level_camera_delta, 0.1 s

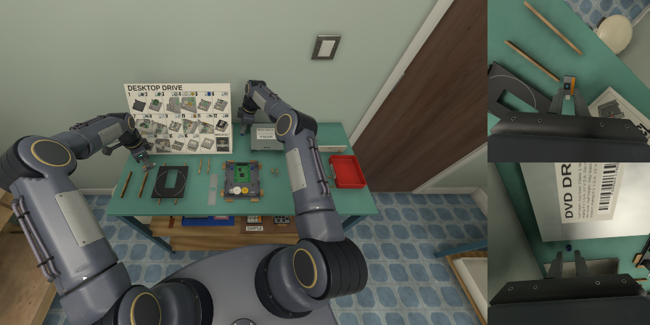R -5 686 685, -24 97 0, 1 0 -100, 22. L -410 685 487, -1 100 0, -57 0 82, 19. Base. Head -15 54. Camera 724, 0 82 58, 100 0 0

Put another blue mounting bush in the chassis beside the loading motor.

R500500500500500500500 L500500500 B500500500
